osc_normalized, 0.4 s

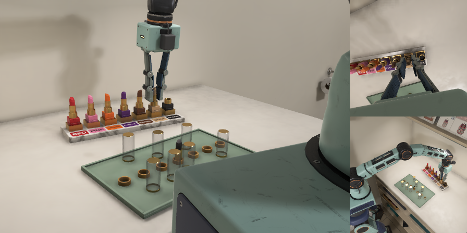R 719 -87 79, 8 2 -100, 19 -98 0, 20. Camera -92 263 328, 84 -43 -34, -44 -90 4

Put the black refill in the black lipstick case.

[0.000, 0.000, 0.062, 0.000, 0.000, 0.000, 0.70]
